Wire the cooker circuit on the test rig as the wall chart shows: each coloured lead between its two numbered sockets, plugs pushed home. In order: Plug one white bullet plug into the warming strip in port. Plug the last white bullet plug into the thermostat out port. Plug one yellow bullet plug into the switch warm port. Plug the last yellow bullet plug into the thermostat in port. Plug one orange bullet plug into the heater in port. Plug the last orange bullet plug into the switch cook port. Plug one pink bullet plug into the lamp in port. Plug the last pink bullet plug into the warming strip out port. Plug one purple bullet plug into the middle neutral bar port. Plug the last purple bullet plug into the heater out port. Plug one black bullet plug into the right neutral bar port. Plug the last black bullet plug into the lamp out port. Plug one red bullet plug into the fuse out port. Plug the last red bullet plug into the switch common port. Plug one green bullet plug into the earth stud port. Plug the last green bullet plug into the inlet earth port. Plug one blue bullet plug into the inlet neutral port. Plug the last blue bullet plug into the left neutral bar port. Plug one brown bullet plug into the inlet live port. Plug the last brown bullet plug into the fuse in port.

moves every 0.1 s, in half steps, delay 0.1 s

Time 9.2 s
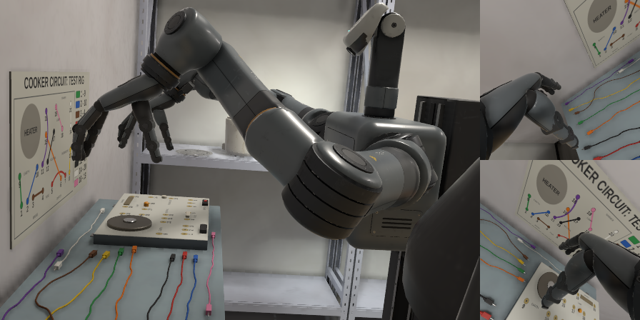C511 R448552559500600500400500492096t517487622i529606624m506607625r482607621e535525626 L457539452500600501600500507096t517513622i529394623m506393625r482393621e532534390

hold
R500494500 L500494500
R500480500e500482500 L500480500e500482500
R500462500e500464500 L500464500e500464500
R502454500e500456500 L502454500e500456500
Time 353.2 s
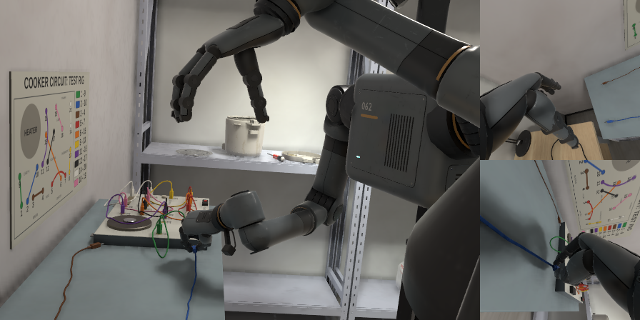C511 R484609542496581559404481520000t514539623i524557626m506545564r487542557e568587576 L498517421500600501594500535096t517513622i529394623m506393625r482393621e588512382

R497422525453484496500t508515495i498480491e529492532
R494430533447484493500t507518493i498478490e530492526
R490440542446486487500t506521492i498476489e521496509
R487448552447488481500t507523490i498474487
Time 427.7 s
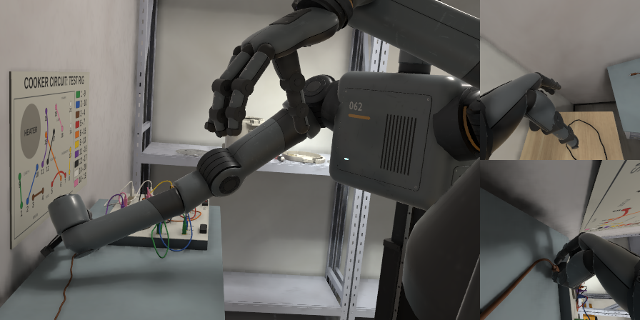C511 R418617551541573555436480574006t515531623i525562625m506544575r487540567e497560530 L510517395499600501584500554096t517513622i529394623m506393625r482393621e606512376

Rt501504501i499494500
Rt501504500i500493499
Rt500505500i499492499
Rt500506500i499491499
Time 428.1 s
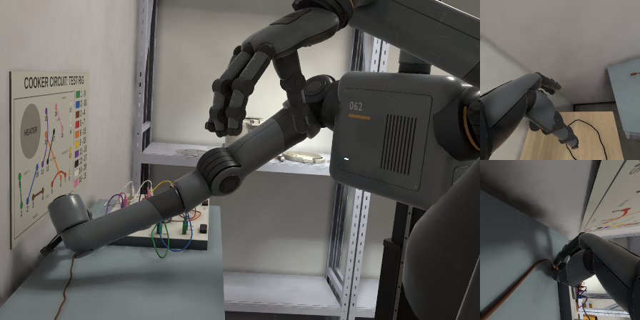C511 R417617551540573555436479574001t516534624i525560626m506544575r487540567e497560530 L510517395499600501584500554096t517513622i529394623m506393625r482393621e606512376

Rt501503499i500493498
Rt502512496i499485494m500500497r500500498
Rt503520492i498477489r500500497
Rt504522490i498473486m500500497r500500497
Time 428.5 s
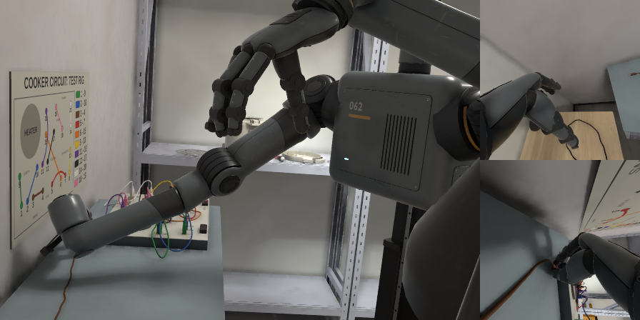C511 R417616551540573555436479574000t516537624i524558626m506544574r487540566e497560530 L510517395499600501584500554096t517513622i529394623m506393625r482393621e606512376

Rt505522491i498472487m500500497r500500497
Ri498473487m500500497r500500497
Rm500500497r500500497
Rm500500497r500500497
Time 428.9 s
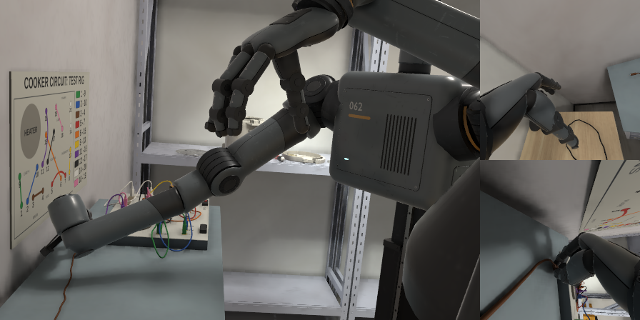C511 R417616551540573555436479574000t514539623i524557626m506544570r487540562e497560530 L510517395499600501584500554096t517513622i529394623m506393625r482393621e606512376

hold
Rm500500497r500501497
hold
R502486500m500500497
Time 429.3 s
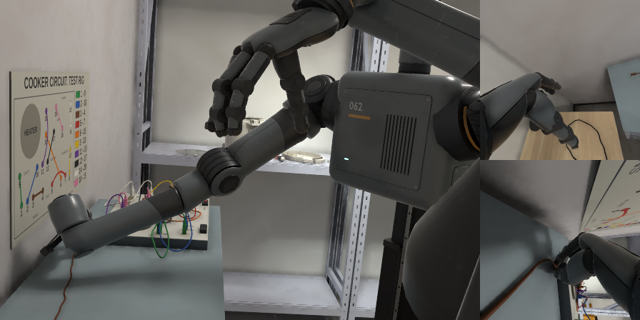C511 R417616551540573555436479574000t514539623i524557626m506544567r487541559e497560530 L510517395499600501584500554096t517513622i529394623m506393625r482393621e606512376

R502460500500500500500m500501498r500501499
R502442502493494508500t507520493i498476489m500501498
R508442507485488513500t508522491i498474487r500502499e546552557
R517444513477484518500t509523491 L502498502
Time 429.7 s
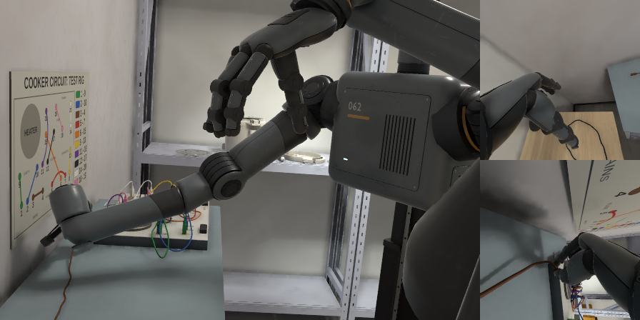C511 R417610550537575554435479573000t513538623i524556626m506545564r487542557e500565536 L510517395500600501584500554096t517513622i529394623m506393625r482393621e606512376

R519448515466478524500
R521454518460476523500
R523460520457476519500
R524464522453476517500
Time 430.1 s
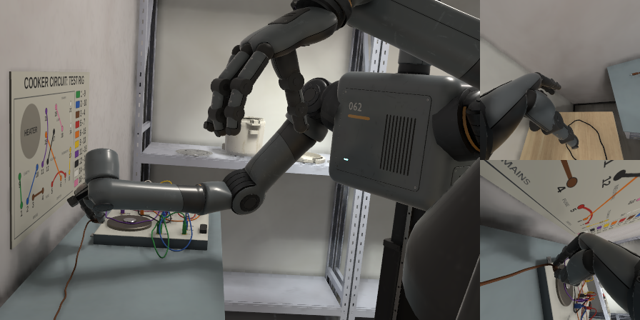C511 R421599553517591538427486567000t513538623i524555626m506545563r486543556e513576549 L510516395500600501584500554096t517513622i529394623m506393625r482393621e605512376

R526466524451476512500
R532466528451476508500 L502500500
R540470533452474505500
R545474539454474505500t510523490e544510533
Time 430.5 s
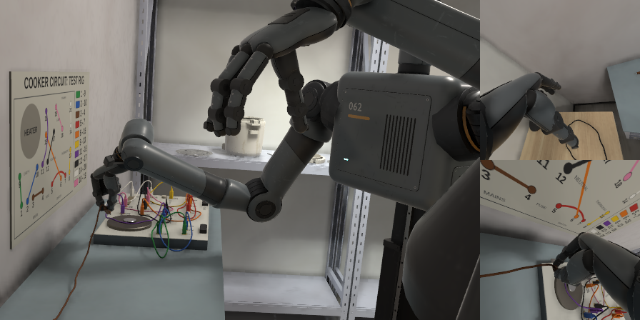C511 R426592558504600505417501555000t513538623i524555625m506545563r486543556e525582556 L510516395500600501584500554096t517513622i529394623m506393625r482393621e606512376

R553478544453474507500e548510534 L500500500
R557482546453472509500
R559488546453472511500
R561492547453474509500
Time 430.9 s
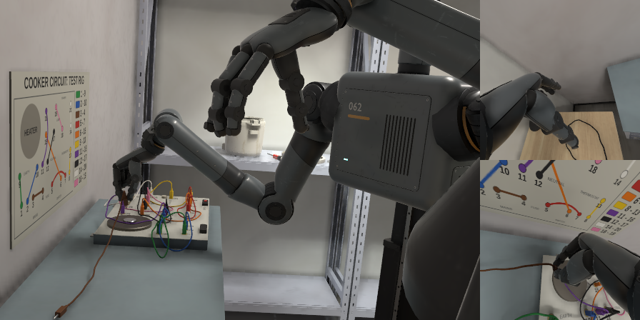C511 R437587566502596471407512534000t514538623i524555626m506545563r486543556e535584562 L510516395500600501584500554096t517513622i529394623m506393625r482393621e606512376

R561496547452476505500
R565500549456478503500
R574506556462480499500t511523491e541492543
R586514560474486496500e577484572
